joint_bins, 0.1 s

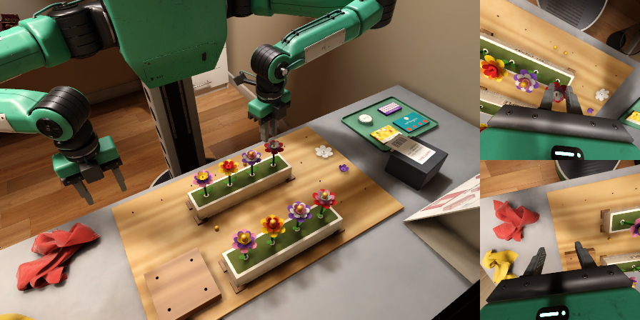R joints 96 67 -95 122 -87 89 -126, 477 -324 204, -1 0 -100, 0 100 0, 60. L joints 92 37 -97 121 88 -84 99, 461 106 160, 0 0 -100, -25 97 0, 23. Torso joints 639. Base. Camera 1005 -261 709, -64 32 -70, 49 87 -5

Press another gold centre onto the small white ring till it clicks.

127 128 127 128 127 127 128 141 122 127 122 135 118 132 126 54 130 128 128 128
